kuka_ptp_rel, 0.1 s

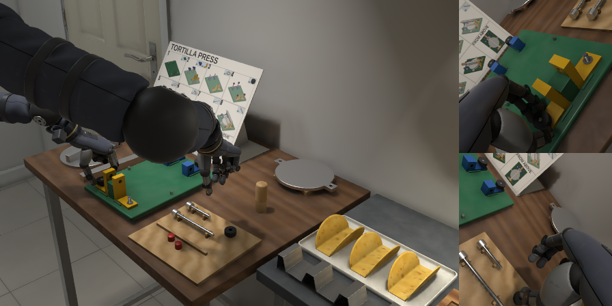R joints 56 62 -86 105 44 -36 36, 510 -250 132, 0 0 -100, 91 42 0, 36, tips 15 21 124, 24 73 125, 6 72 125, -10 40 67, -22 39 59. L joints 9 30 -53 111 2 -62 40, 401 74 47, 0 0 -100, -93 36 0, 20, tips 23 -28 124, 23 -68 126, 5 -59 124, -10 -42 56, -22 -41 51. Torso joints 921. Base. Camera -102 -989 699, 59 66 -46, 75 -66 0

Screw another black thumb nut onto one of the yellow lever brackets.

R: GRIP(35.9)
L: PTP_REL {A1 -0.59, A2 -0.91, A3 0.48, A4 -0.13, A5 -1.52, A6 -1.07, A7 1.45}
L: GRIP(29.4)
L: SET_thumb({thumb_x -2.3, thumb_y 2.3, thumb_z -0.1})
L: SET_index({index_x 0.0, index_y -1.0, index_z -1.4})
L: SET_middle({middle_x 0.0, middle_y -7.1, middle_z -0.2})
L: SET_ring({ring_x 0.0, ring_y 1.0, ring_z 2.1})
L: SET_little({little_x 0.7, little_y -0.1, little_z 1.0})
